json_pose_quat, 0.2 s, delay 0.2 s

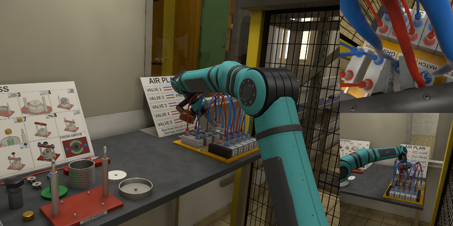R 648 -503 97, -59 -30 -75, -41 91 -4, 12. Base. Camera 70 540 402, 60 -76 -22, -78 -63 4
{"arm": {"position": [0.648, -0.503, 0.097], "rotation": [0.343, 0.191, -0.915, 0.092], "gripper": 0.012}, "base": [0.000, 0.000, 0.000]}

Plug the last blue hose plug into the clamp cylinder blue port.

{"arm": {"position": [0.648, -0.503, 0.087], "rotation": [0.343, 0.191, -0.915, 0.093], "gripper": 0.000}}
